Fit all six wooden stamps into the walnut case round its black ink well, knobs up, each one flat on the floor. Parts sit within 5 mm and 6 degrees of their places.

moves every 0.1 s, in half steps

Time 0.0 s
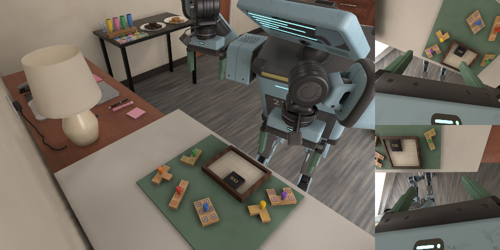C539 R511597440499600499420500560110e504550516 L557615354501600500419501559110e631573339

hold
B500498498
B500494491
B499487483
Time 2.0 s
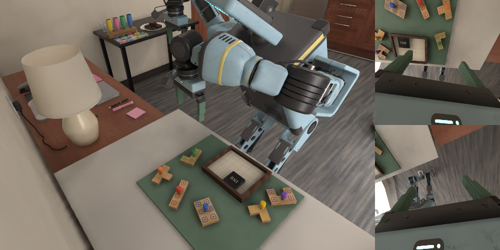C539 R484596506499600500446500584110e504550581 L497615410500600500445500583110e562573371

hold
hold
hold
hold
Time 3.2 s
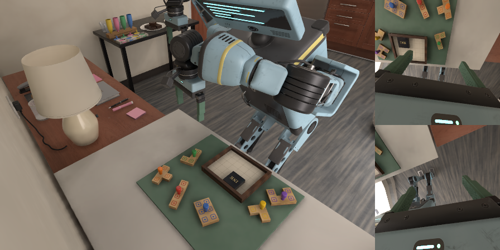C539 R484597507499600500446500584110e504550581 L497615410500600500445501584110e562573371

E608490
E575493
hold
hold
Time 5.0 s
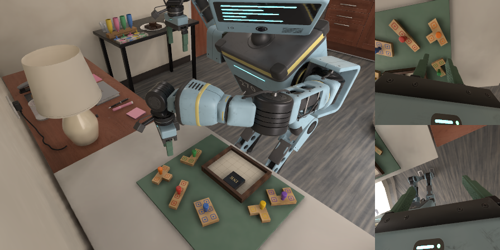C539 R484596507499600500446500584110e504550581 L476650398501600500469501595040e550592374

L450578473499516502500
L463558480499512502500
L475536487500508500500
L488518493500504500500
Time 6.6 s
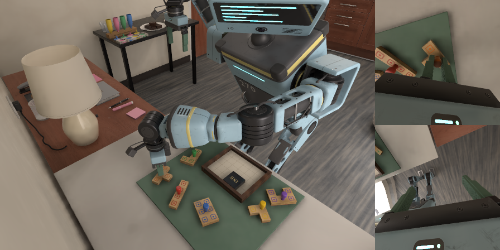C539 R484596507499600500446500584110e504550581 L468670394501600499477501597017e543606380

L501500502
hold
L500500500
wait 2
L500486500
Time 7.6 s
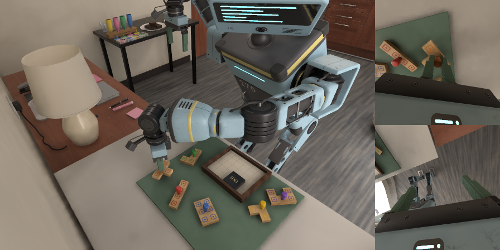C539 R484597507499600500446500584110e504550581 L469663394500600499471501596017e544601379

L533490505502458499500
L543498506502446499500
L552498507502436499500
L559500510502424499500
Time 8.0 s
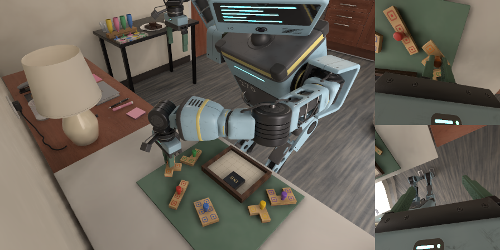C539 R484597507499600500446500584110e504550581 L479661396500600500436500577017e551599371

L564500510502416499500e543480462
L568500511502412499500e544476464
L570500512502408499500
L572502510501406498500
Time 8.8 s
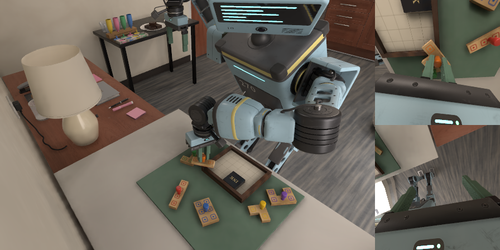C539 R484596507499600500446500584110e504550581 L509661400499600500413500451017e572591357

L567500507502414499500e544490481
L562502506501420498500e539490484
L556500506501428498500e536488487
L545500505500440500500
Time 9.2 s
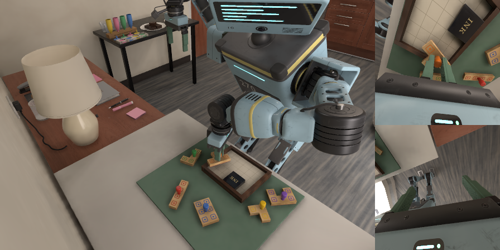C539 R484596507499600500446500584110e504550581 L523661402499600501456500410017e581589353

L537500506500450500500
L528500504500464500500
L517500501500478500500
L508500500501488498500
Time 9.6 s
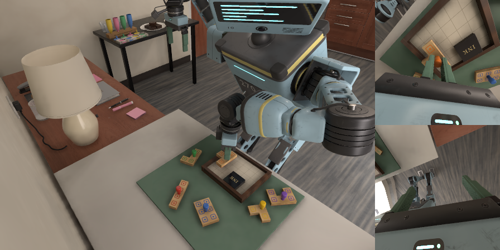C539 R484597507499600500446500584110e504550581 L530662403499600500483500401017e585588352

hold
L498500501500500500500
hold
hold
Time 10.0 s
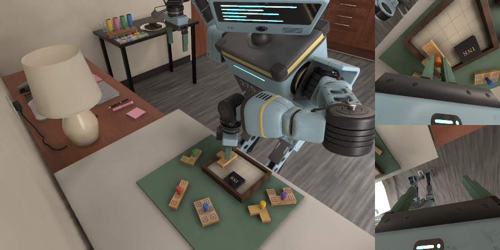C539 R484597507499600500446500584110e504550581 L530662403499600500485500401017e585588352

L502504499
L501508498
L499510498500502500500
L499512498
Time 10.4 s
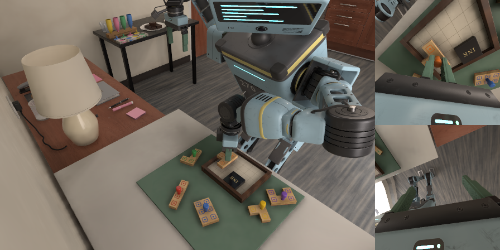C539 R484596507499600500446500584110e504550581 L530663403499600500484500401017e585589352

L500512500
L501512502
L499512502
L498512501
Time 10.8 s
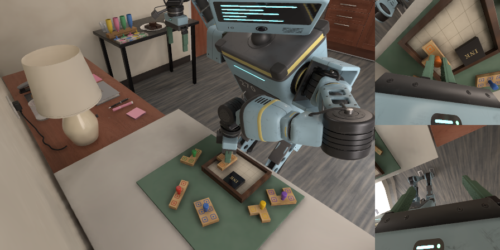C539 R484596507499600500446500584110e504550581 L530666403499600500484500401017e584591351

L500508500
L500506500
hold
hold
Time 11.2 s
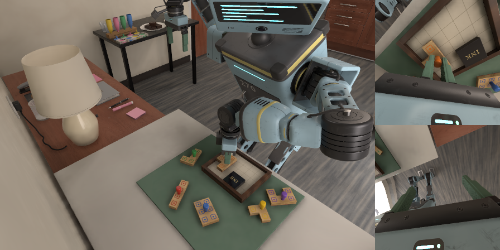C539 R484596507499600500446500584110e504550581 L530667403499600500484500401017e584591351

L500502500500500500512
hold
hold
hold
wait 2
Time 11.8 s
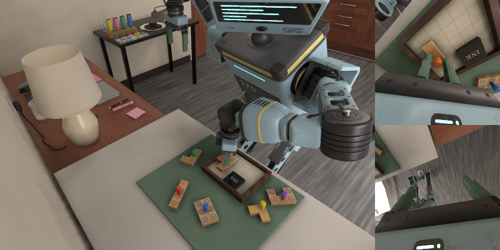C539 R484597507499600500446500584110e504550581 L530667403499600500484500401029e584591351

L500484500
L500470500500500500512
L502462499e507476504
L499464498e507476504
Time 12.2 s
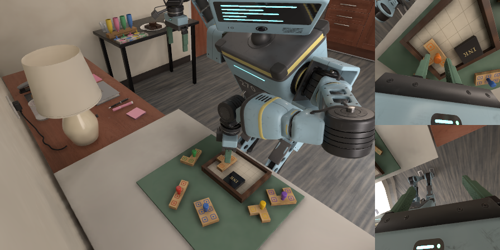C539 R484596507499600500446500584110e504550581 L530662403499600500484500401040e585588352

L487478491500504500500
L472492481500510500500
L450498467500518500500
L433500455500524500500
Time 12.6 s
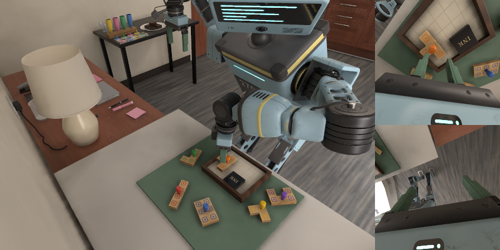C539 R484596507499600500446500584110e504550581 L524659398499600500476500403041e584588352

L417500445498530501500e460508514
L408500437498534501500e453508518
L405500434499536498500e446512522
L405500434500536500500
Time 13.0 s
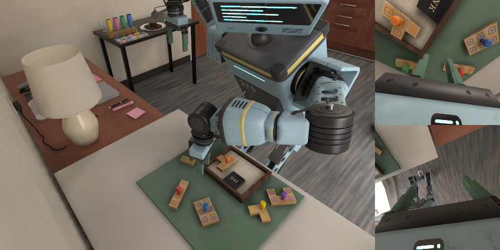C539 R484597507499600500446500584110e504550581 L504659385501600500453501412041e574590356

L413506440498532501500
L424512449498528501500
L443516463498520501500
L465516475498512501500
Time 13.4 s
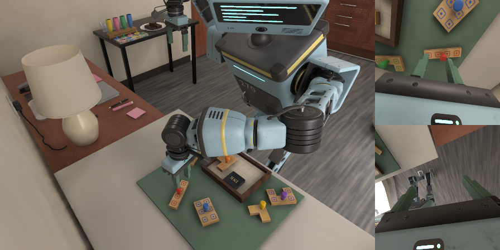C539 R484596507499600500446500584110e504550581 L488661374501600500436501423041e563595362

L483510486499506502500
hold
hold
hold
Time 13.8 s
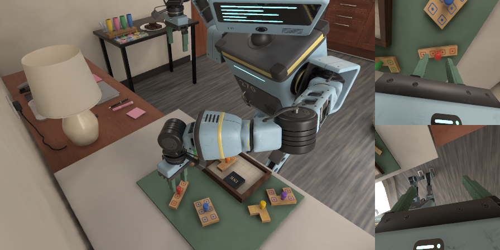C539 R484596507499600500446500584110e504550581 L486662372500600500434500425041e562597362

L498512501
L498524501
L500532500
L500534500
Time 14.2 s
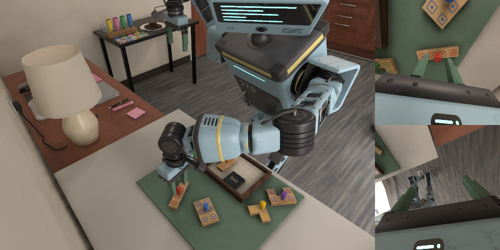C539 R484597507499600500446500584110e504550581 L486666372500600499434500425041e561599362

L500526500
L500514500500500500460
L500506500
L500504500
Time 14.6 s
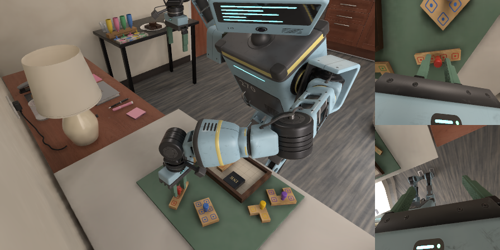C539 R484597507499600500446500584110e504550581 L486670373500600500434500425024e561601362

hold
hold
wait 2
L500492500
L502482499500502500500
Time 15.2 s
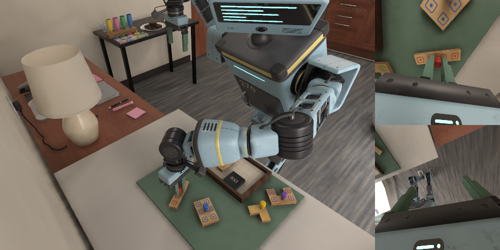C539 R484597507499600500446500584110e504550581 L486670373500600500434500425017e561601362

L517470501500504500500
L537466506500508500500
L565466508500516500500e559470466
L593474510500522500500e580470460
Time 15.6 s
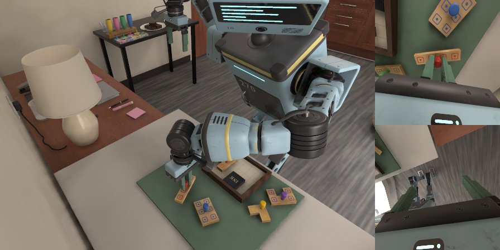C539 R484596507499600500446500584110e504550581 L494663374500600499429500430017e569596358

L612486511502526499500e594478458
L627498514501528498500
L632498515501530498500
L630500516501530498500
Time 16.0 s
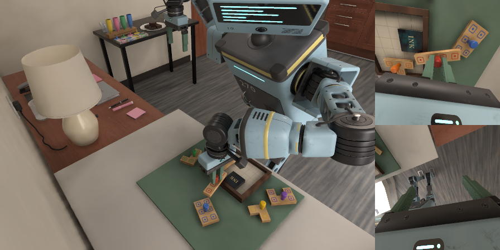C539 R484596507499600500446500584110e504551581 L520661376500600500416500446017e591593349

L620502512500528500500
L603500511500524500500
L576500509501518498500e568504497
L550500506501512498500
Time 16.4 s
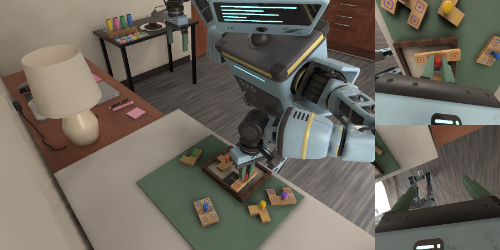C539 R484596507499600500446500584110e504550581 L543661379500600500407500462017e612596346

L524502503
hold
hold
hold
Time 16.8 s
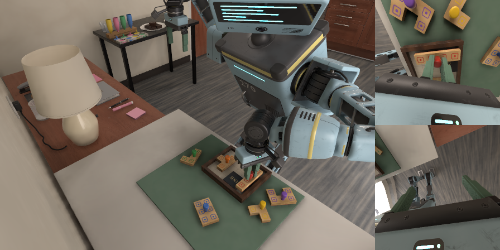C539 R484597507499600500446500584110e504550581 L546662379500600501407500464017e615596346

L499504498
L499508498498500501500
L500510500
L500512500
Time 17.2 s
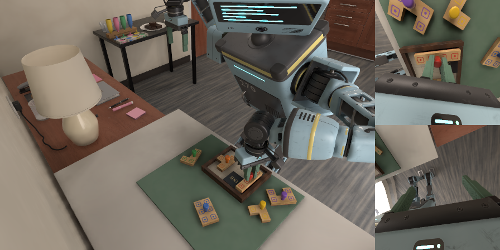C539 R484597507499600500446500584110e504550581 L546663379500600500407500464017e614597346

L500512500
L500512500
L502512499
L500510500
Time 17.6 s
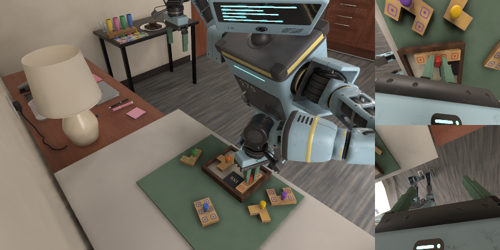C539 R484597507499600500446500584110e504550581 L546666379500600500407500464017e614598346

L500508500
L499506498
hold
hold
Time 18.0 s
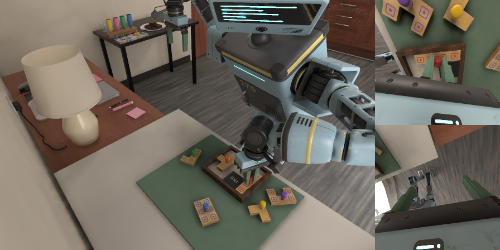C539 R484596507499600500446500584110e504550581 L546667379500600500407500464017e614598346

L500502500500500500512
hold
L500500500
hold
hold
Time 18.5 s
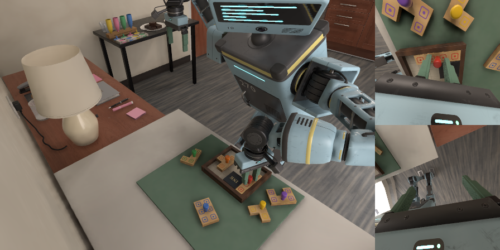C539 R484597507499600500446500584110e504550581 L546667379500600500407500464029e614598346

hold
L500486500
L500470500500500500512
L500462500
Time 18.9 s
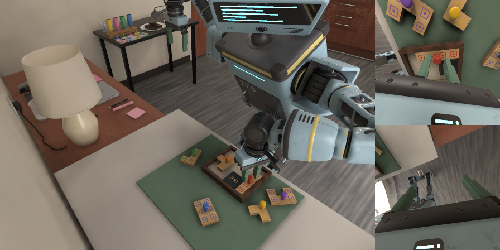C539 R484597507499600500446500584110e504550581 L546663379500600500407500464038e614597346

L504464499500502500500
L517478493500508500500
L530492483500514500500
L551500468500522500500
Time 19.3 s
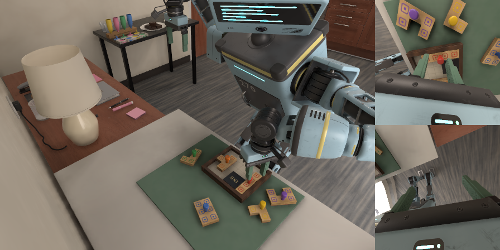C539 R484597507499600500446500584110e504550581 L551659376500600500404500472041e620597346

L569502459499530498500
L577506456499534498500
L573512457500534500500
L559516466500528500500
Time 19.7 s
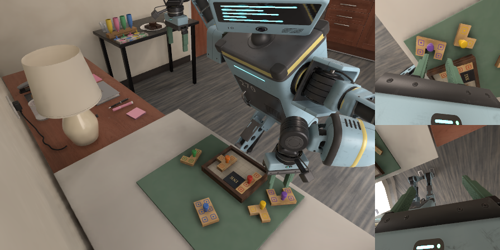C539 R484596507499600500446500584110e504550581 L567661367500600500400500496041e640604351

L541516475499518498500
L519510488499508498500
hold
hold
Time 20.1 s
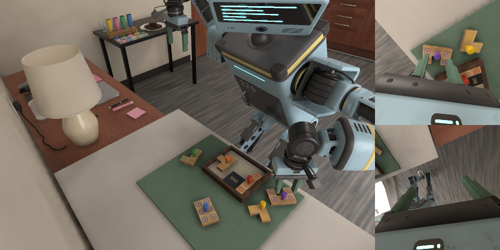C539 R484597507499600500446500584110e504550581 L570662365501600500400501502041e647607353

L500512500
L500524500
L499532498
L499532498
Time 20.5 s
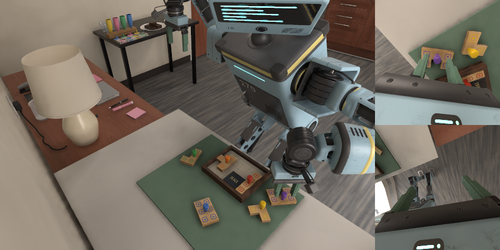C539 R484597507499600500446500584110e504550581 L570668365501600500400501502041e646607353

L500524500
L500514500500502500460
L500508500
hold
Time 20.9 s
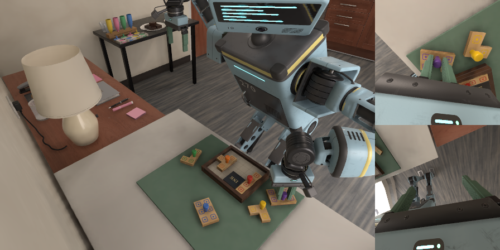C539 R484597507499600500446500584110e504550581 L571671365501600500400501503017e646608353

hold
L500500500
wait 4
L500484500
L497464503500502500500
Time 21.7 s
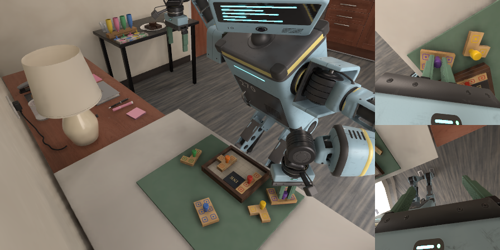C539 R484597507499600500446500584110e504550581 L570668365501600500400501503017e646608353

L483446511500508500500
Re498500501 L465434521500518500500e458468483
L443440532500530500500e431456477
L427454541500538500500e407454475
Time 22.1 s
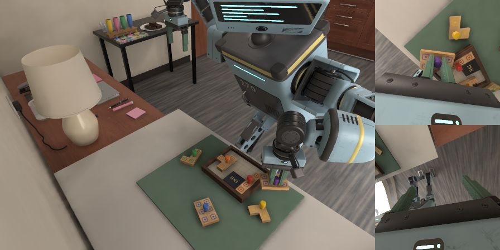C539 R484596507499600500446500584110e504550581 L561656370501600500402501520017e637601350

L414476548500544500500e392452480
L405492553500548500500e381460485
L402498556500552500500e374468496
L401500559501552502500e376476505
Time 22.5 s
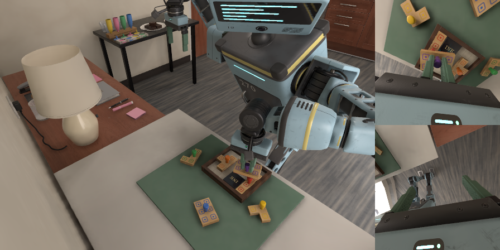C539 R484597507499600500446500584110e504550581 L540653382501600499417501555017e611592347

L408502555501548502500e388480515
L414500548501544502500
L430500539500536500500
L446502531500528500500
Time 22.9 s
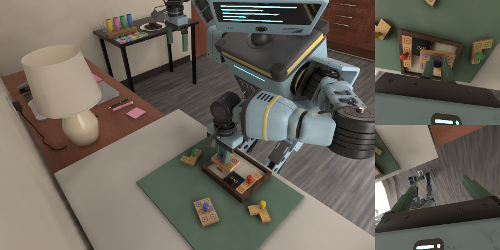C539 R484597507499600500446500584110e504550581 L522654392501600499437501578017e588589351

L468516518501518502500
L485534506
L496538501500502500500
L500532500
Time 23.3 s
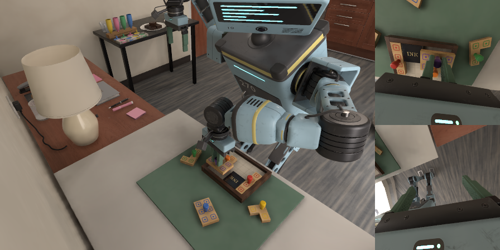C539 R484596507499600500446500584110e504550581 L519659394501600499442501582017e582592352

L500518500
hold
hold
hold
L500504500
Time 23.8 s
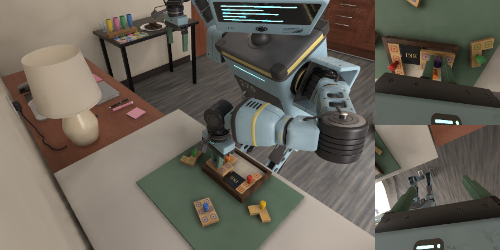C539 R484596507499600500446500584110e504550581 L519662394501600499442501582017e582593352

L500510500501500502500
L500512500
L500512500
L500512500
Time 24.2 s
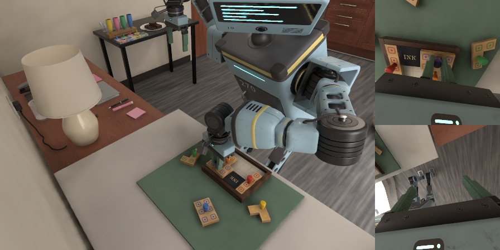C539 R484596507499600500446500584110e504550581 L519665394500600499442500582017e582595351

L500512500
L500512500
L500510500e498500501
L500508500e500498500
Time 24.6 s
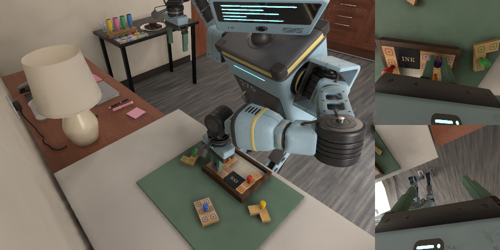C539 R484596507499600500446500584110e504550581 L519667394500600499442500582017e582596351

L500504500e500498500
L500502500
hold
hold
hold
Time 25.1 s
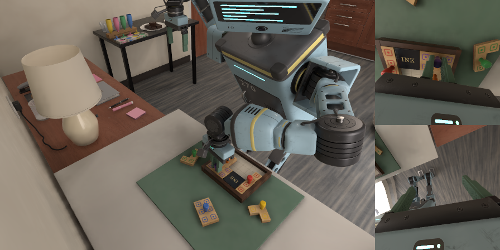C539 R484597507499600500446500584110e504550581 L519667393500600499442500582017e582596352

L500502500500500500512
hold
hold
hold
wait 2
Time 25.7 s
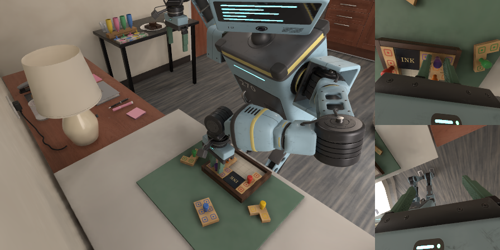C539 R484597507499600500446500584110e504550581 L519668393500600499442500582029e582596352

L500484500
L500470500500500500512
L500462500
L499462498
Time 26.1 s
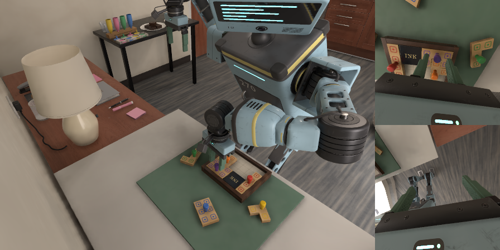C539 R484596507499600500446500584110e504550581 L519661394500600499442500582041e582593352

L495476485500502500500
L490492467
L483498442500504500500
L477500421499508498500
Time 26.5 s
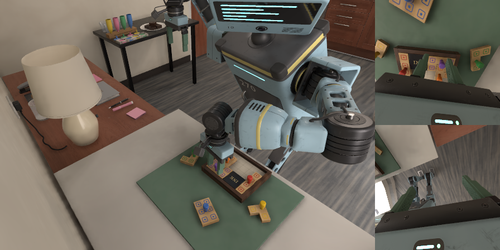C539 R484597507499600500446500584110e504550581 L516659384500600499444500583041e585593351

L473500408499508498500e506502498
L470502405500508500500
L470504407500508500500
L475510416500508500500
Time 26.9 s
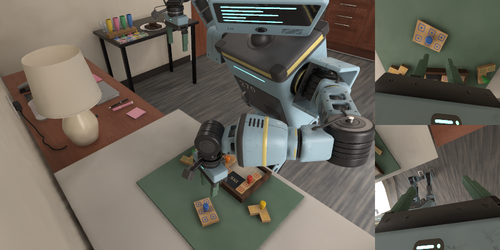C539 R484596507499600500446500584110e504551581 L510660363501600500450500586041e585595350

L481516437498506501500
L486516458498504501500
L492510479
hold
